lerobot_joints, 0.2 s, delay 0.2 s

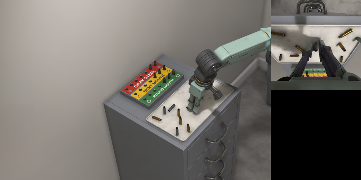R joints 65 96 -80 135 -91 88 -110, 617 16 825, 23 0 -97, 0 100 0, 18. Torso joints 579. Base. Camera -59 950 1998, 54 -50 -68, -74 -66 -10
{"j1.pos": 65.3, "j2.pos": 96.0, "j3.pos": -80.2, "j4.pos": 134.6, "j5.pos": -91.1, "j6.pos": 88.2, "j7.pos": -110.1, "grip.pos": 15, "t1.pos": 578.6, "forward.pos": 0.0, "left.pos": 0.0, "turn_left.pos": 0.0}

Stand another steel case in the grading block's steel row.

{"j1.pos": 65.3, "j2.pos": 95.7, "j3.pos": -81.0, "j4.pos": 134.7, "j5.pos": -91.8, "j6.pos": 87.9, "j7.pos": -110.0, "grip.pos": 6, "t1.pos": 578.6, "forward.pos": -0.1, "left.pos": 0.0, "turn_left.pos": 0.0}
